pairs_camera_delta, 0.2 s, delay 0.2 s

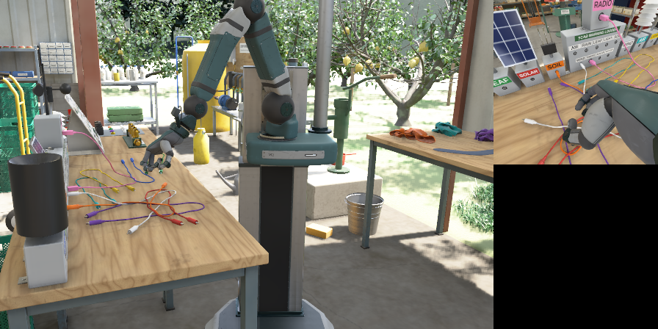R -272 23 1306, -2 90 -44, -89 18 41, 11, tips 17 28 106, 18 65 107, 6 44 75. Base. Camera 482, 1 -97 -25

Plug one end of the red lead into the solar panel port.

position x=+31 y=+4 z=-27 rotation rx=+6.7 ry=-16.8 rz=+2.1 thumb thumb_x=+0 thumb_y=+0 thumb_z=+0 index index_x=+0 index_y=+1 index_z=+0 middle middle_x=+0 middle_y=+0 middle_z=+0
